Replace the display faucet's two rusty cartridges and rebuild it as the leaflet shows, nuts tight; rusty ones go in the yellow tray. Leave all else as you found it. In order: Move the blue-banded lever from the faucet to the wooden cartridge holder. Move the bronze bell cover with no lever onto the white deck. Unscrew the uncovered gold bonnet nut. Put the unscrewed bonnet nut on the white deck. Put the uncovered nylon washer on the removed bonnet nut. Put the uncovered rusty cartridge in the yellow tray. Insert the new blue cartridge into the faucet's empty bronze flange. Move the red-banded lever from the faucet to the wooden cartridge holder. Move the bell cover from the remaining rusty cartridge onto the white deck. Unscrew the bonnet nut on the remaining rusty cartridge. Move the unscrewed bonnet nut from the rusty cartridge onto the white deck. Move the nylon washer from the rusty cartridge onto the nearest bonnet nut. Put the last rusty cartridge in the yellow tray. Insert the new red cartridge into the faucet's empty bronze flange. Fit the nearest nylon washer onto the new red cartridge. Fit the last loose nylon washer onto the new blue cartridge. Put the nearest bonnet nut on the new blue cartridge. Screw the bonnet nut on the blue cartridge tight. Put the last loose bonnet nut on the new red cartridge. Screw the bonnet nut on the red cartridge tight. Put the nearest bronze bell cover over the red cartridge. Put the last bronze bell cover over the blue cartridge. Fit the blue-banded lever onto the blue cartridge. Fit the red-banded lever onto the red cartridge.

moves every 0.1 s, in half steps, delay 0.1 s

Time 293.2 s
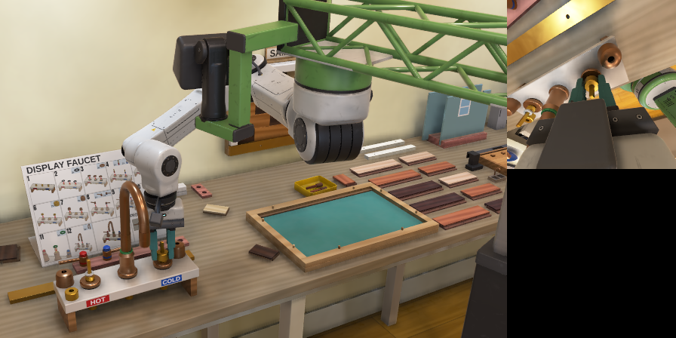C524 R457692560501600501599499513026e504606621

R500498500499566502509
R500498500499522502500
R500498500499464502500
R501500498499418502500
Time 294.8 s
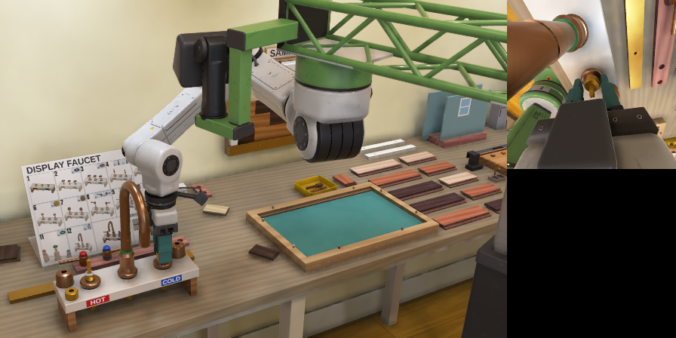C524 R458692559500600500464500593035e501598620

R500500500500536500500
R500500500500582500500
R500500500500602500500
R500500500500606500500e510520507
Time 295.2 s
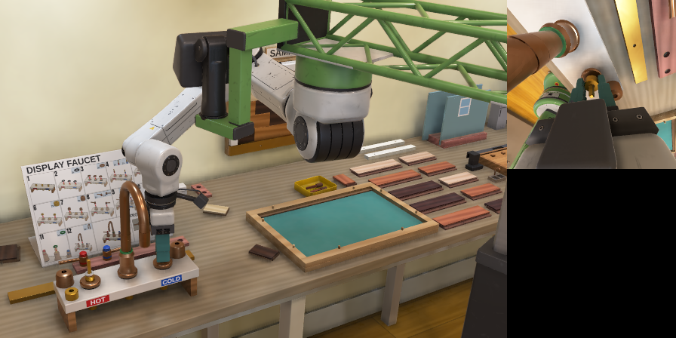C524 R457692560500600500480500598026e502599620

R500500500500608500500
R500498500500608500500
R500498500500606500500
R500498500500606500500
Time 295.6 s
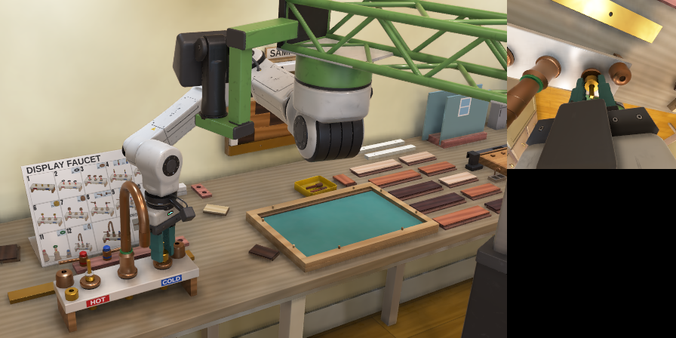C524 R457692559500600500562500578026e503602621

R500498500500606500500
R500498500500608500500
R500498500500608500500
R500498500500600500510
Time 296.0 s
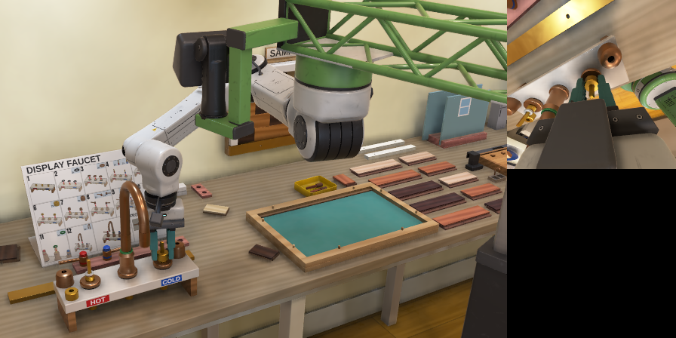C524 R457693559500600500599500512026e504606621

R500498500500566500509
R500498500500522500500
R500498500500464500500e505500504
R502500501500418500500
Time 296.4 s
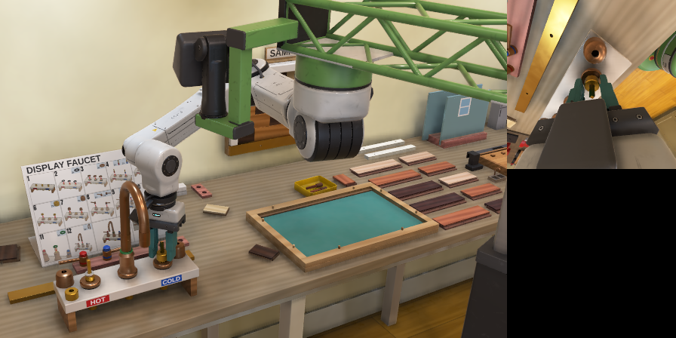C524 R457692560500600500597500477035e505608622

R503500499500396500500
R501500498500392500500
R500500500500394500500
R500498500500394500500
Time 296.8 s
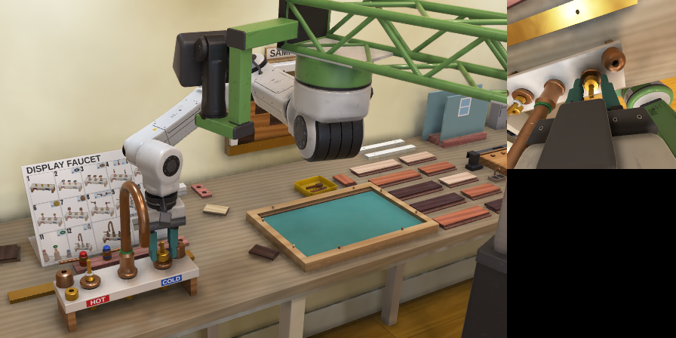C524 R457693560500600500587500549035e504605621

R500498500500394500500
R500500500500394500500
R500500500500394500500
R500498500500392500500e494490495
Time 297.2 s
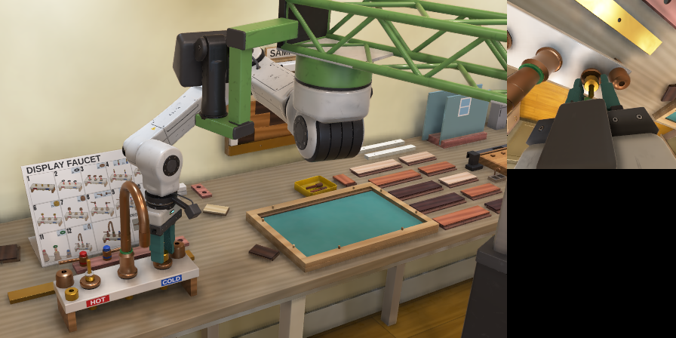C524 R457693560500600500529500596035e503601621

R500498500500392500500
R500500500500400500465
R500500500502434501500
R500500500502480501500
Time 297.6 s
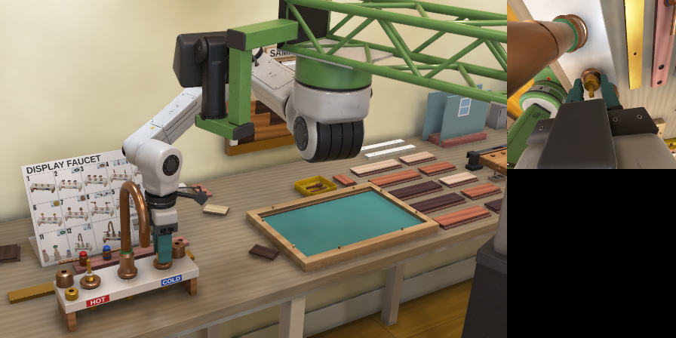C524 R457692560500600500458500591035e502598620

R501498498500536500500
R500498500500580500500
R500498500500602500500
R500498500498608499500
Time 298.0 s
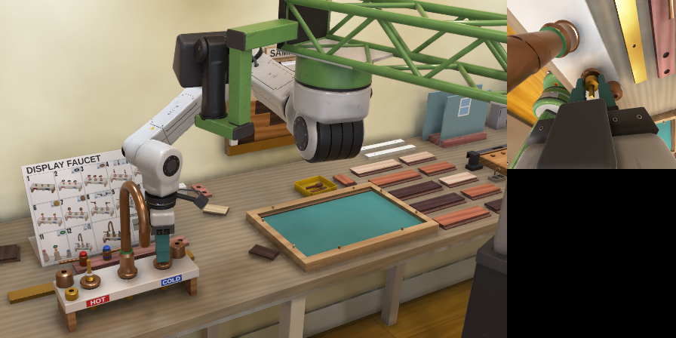C524 R457693560500600500489500599026e501599620

R500498500498608499500
R500498500498606499500
R500498500498606499500
R500498500498608499500e512526508
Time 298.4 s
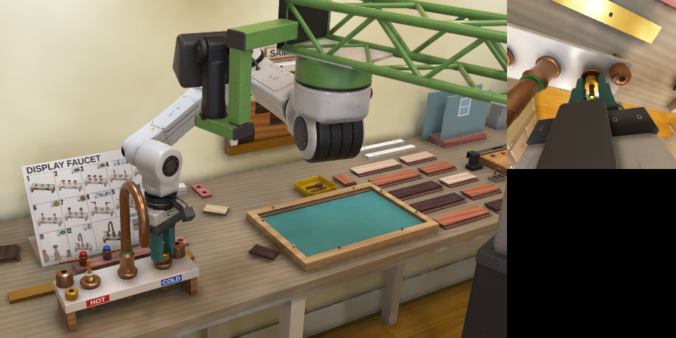C524 R457693560500600501562499579026e502601620

R500498500497608501500
R500498500499606502500
R500498500499606502500
R500498500499600502510
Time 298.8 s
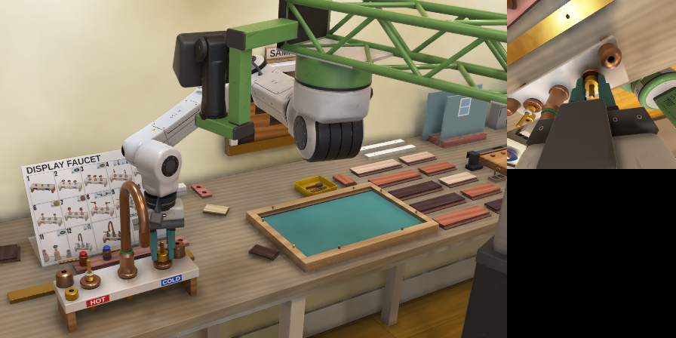C524 R457693560500600501598499522026e504606621

R500498500499566502509
R500498500499528502500
R500498500499508502500
hold
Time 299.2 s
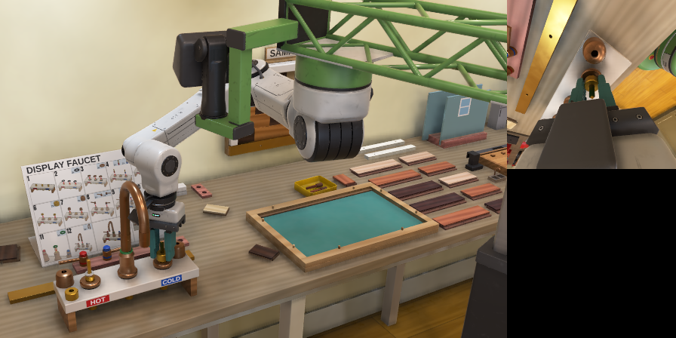C524 R457693560501600500596499473027e505609622

hold
hold
hold
hold
R500500500500456500500
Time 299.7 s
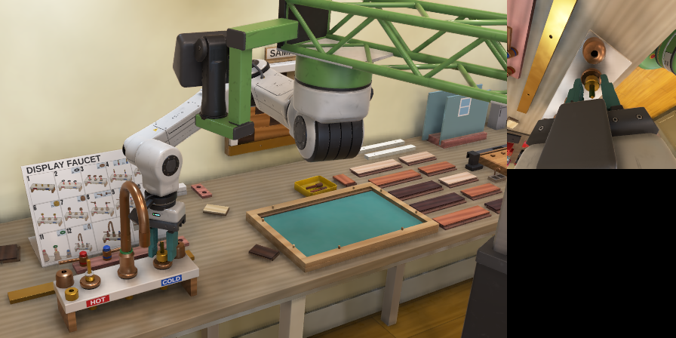C524 R457692560500600500596500472035e505609622

R500500500500412500500
R501498498500394500500
R503498499500394500500
R500500500500394500500e495486497
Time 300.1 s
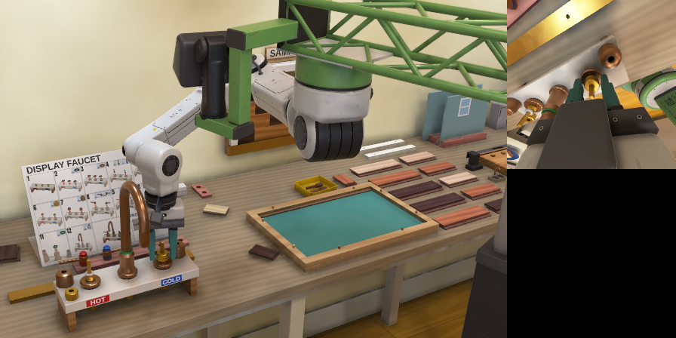C524 R457692559500600500595500531035e504605621

R500500500500394500500
R500500500500394500500
R500498500500394500500
R500498500500394500500
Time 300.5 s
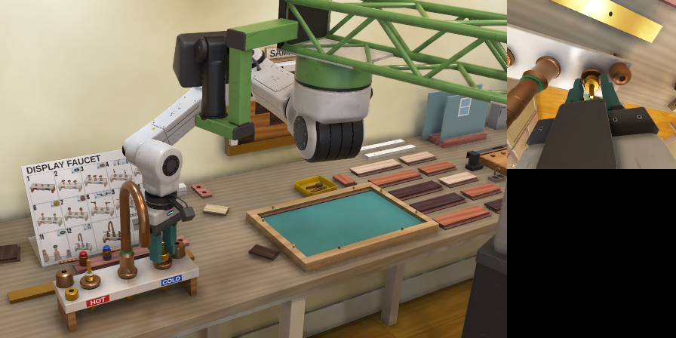C524 R457693560500600500547500588035e503602621

R500498500500392500500
R502500501500392500500
R500500500502400501465
R500500500502434501500
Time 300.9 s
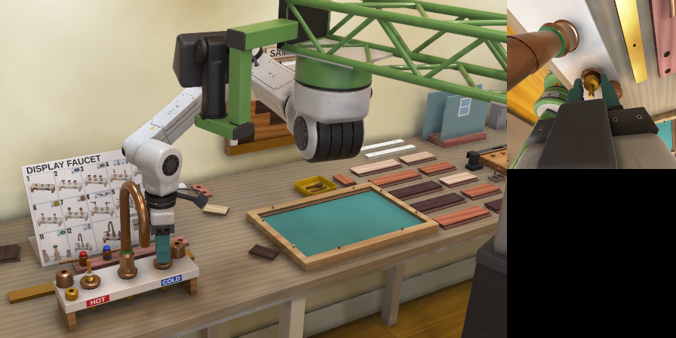C524 R457692560500600500471500596035e502598620

R501500498500478500500
R501500498500536500500
R500498500500582500500
R500498500500604500500e510522507
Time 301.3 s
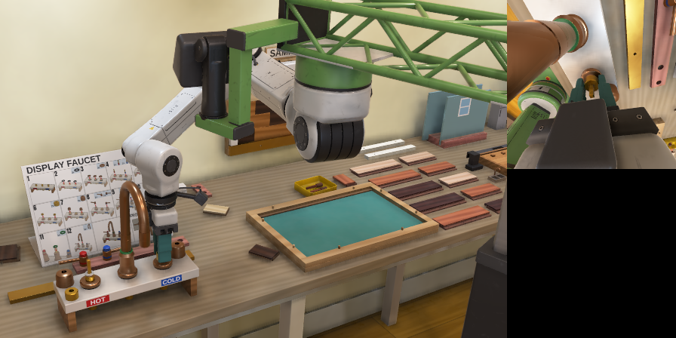C524 R457693560500600500463500593027e501597620

R500498500500608500500
R500498500498606499500
R500498500500606500500
R500498500500606500500
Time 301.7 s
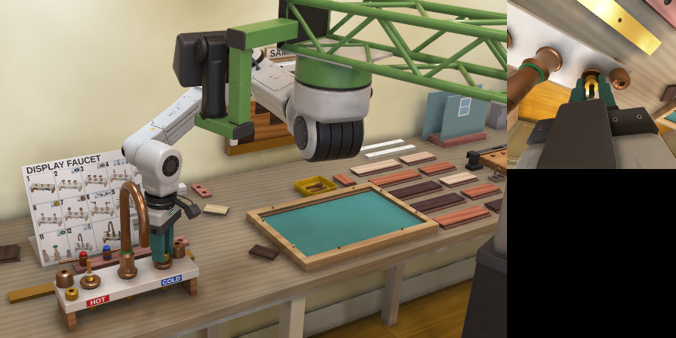C524 R457693560500600500537500593026e502602621

R500498500499608502500
R500498500499608502500
R500498500499606502500
R500498500499606502500
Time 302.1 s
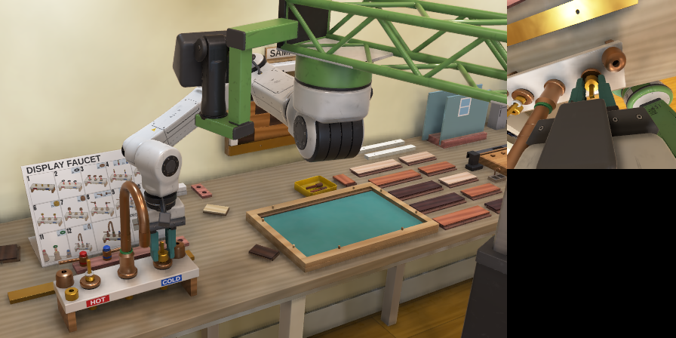C524 R457693559500600500595500531026e504605621

R500498500499600502510
R500498500499566502509
R500498500499522502500
R500498500499464502500
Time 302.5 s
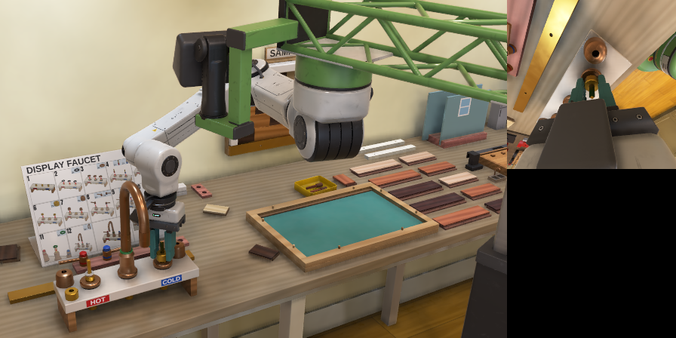C524 R457693559500600500597500474026e505608622

R500498500499418502500
R501498498500398500500
R503500499500394500500
R500500500500394500500e495490497
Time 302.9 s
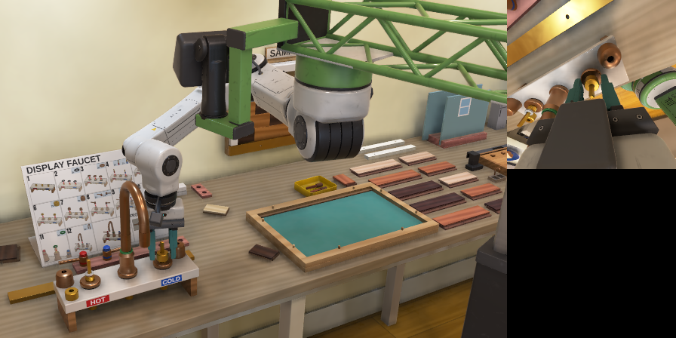C524 R457692560500600500598500521035e504605621

R500500500500392500500
R500498500500392500500
R500498500500394500500
R500500500500394500500
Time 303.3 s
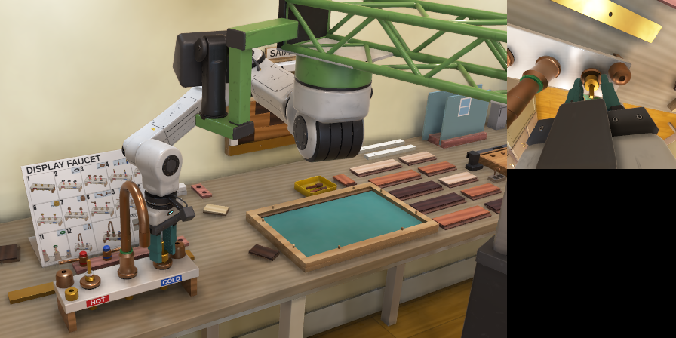C524 R457692560500600500546500589035e503602621

R500500500500394500500
R500500500500394500500
R501498498500400500465
R500498500500434500500
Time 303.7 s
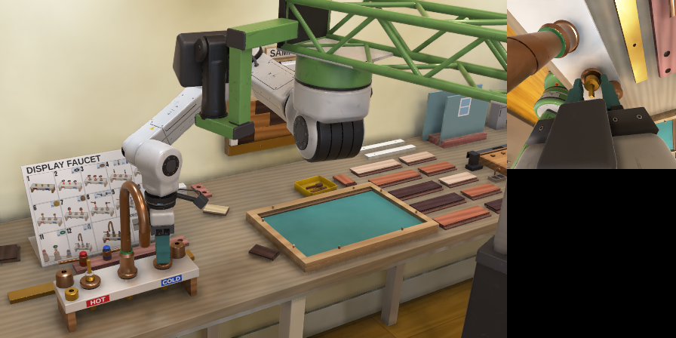C524 R457693559500600500472500596035e501599620

R500500500500476500500
R500500500500524500500
R500500500500558500500
R502498501500574500500
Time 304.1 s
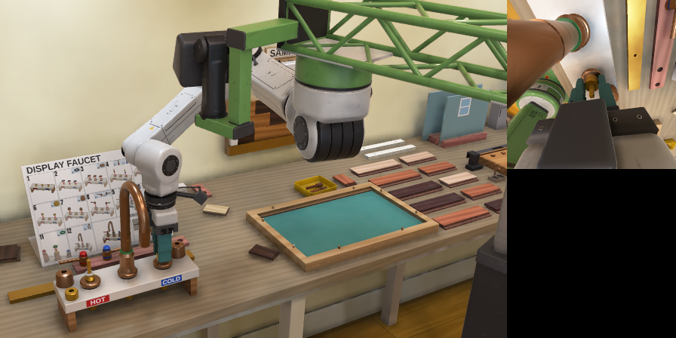C524 R457692559500600500466500594027e501598620

R502498501500578500500
R500498500500578500500
R501498498500572500500e505518503
R501498498500546500500
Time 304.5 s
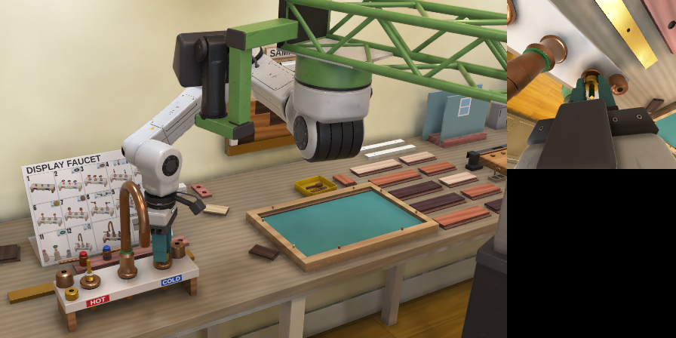C524 R457693560500600500520500598026e502599620

hold
hold
hold
R502498501500544500500
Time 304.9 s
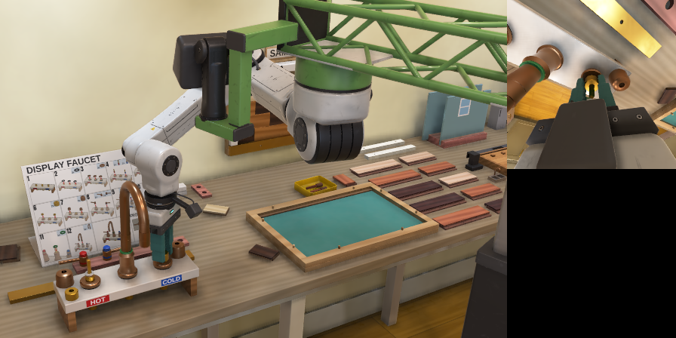C524 R457693560500600500533500594026e502601621

R502498501500586500500
R500498500500604500500
R501498498500600500500
R501498498500568500500
